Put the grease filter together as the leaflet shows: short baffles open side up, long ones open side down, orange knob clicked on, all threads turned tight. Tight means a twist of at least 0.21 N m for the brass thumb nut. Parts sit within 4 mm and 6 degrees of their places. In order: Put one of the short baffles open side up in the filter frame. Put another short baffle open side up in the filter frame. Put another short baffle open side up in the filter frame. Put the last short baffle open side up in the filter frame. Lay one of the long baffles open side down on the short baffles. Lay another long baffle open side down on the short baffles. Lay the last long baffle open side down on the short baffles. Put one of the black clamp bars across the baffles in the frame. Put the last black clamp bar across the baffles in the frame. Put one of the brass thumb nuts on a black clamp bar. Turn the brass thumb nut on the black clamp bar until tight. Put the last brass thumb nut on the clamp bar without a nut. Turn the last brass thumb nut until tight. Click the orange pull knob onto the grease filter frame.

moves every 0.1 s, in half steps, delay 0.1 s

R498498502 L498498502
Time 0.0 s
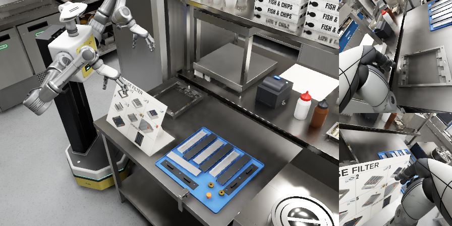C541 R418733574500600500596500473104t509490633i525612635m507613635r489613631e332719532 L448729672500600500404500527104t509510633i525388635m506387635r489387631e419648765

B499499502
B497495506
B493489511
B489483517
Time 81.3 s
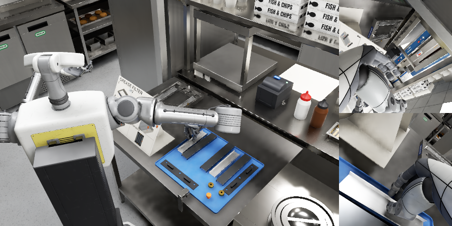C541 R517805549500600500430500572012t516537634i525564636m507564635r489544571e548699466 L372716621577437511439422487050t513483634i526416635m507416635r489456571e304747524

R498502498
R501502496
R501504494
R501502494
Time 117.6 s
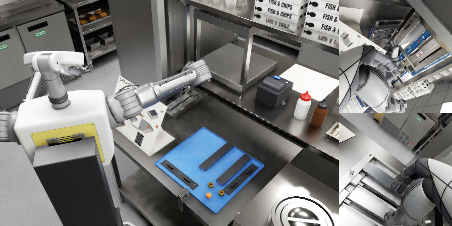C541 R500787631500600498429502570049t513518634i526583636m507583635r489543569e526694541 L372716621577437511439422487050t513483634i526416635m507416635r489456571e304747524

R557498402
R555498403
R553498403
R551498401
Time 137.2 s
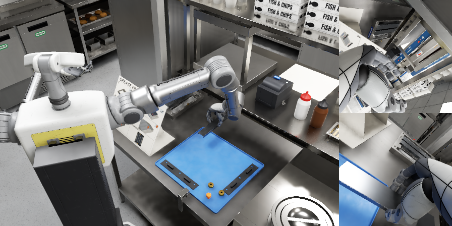C541 R550788563500600499430500572037t514524634i526577635m507577636r489547560e542668502 L372716621577437511439422487050t513483634i526416635m507416635r489456571e304747524

R460496600t500517496
R459496598t500517496
R456496599t500517496e491548547
R451496596t500517496
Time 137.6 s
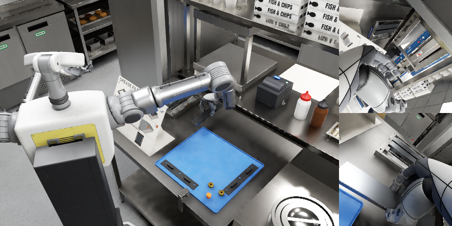C541 R542788586500600500430500572037t514524634i526577635m507577636r489547560e543678508 L372716621577437511439422487050t513483634i526416635m507416635r489456571e304747524

R446494595500498500500t500517496
R441496590t500517496
R434496585t500517496
R429496580t500517496
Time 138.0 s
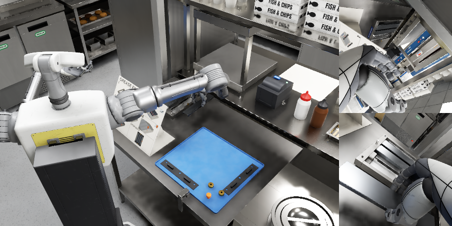C541 R530788607500600499430501571037t514524634i526577635m507577636r489547560e539687520 L372716621577437511439422487050t513483634i526416635m507416635r489456571e303747524

R424496577t500517496
R422496574t500517496
R426502567t500517496
R439512558t500517496
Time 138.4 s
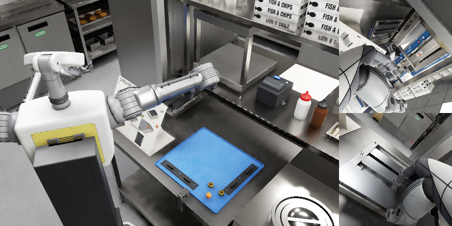C541 R514788624500600499430501571037t514524634i526577635m507577636r489547560e532693533 L372716621577437511439422487050t513483634i526416635m507416635r489456571e303747524

R458522544t500517496
R475528528502498500500t500517496
R488518511t500517496
R496504501t500517496
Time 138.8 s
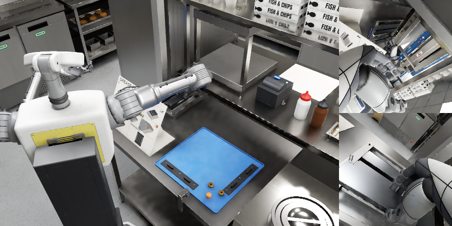C541 R506793633500600499429500570037t514524634i526577635m507577636r489547560e525700542 L372716621577437511439422487050t513483634i526416635m507416635r489456571e303747524

Rt500517496
Rt500517496
Rt500517496
Rt500517496
R499502496500502500500t500517496
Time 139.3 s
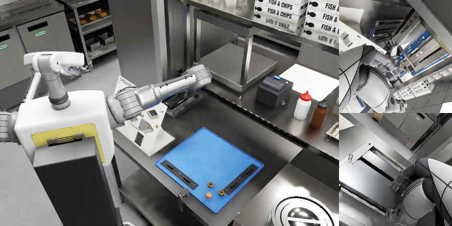C541 R506794634500600500429500570037t514524634i526577635m507577636r489547560e524701543 L372716621577437511439422487050t513483634i526416635m507416635r489456571e303747524

R501510496500504500500t500517496
R499514496t500517496
R500516498t500517496
R497518496498500500500t500517496m500491497
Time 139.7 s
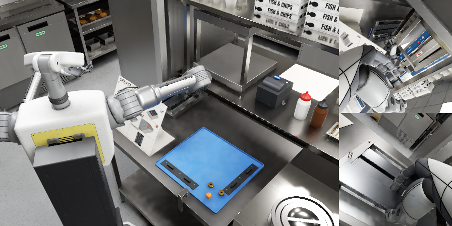C541 R506796634500600499430500572037t514524634i526577635m507577636r489547560e524702543 L372716621577437511439422487050t513483634i526416635m507416635r489456571e303747524

R497516496t500517496
R499514496t500517496
R497514496t500517496
R497514496t500517496
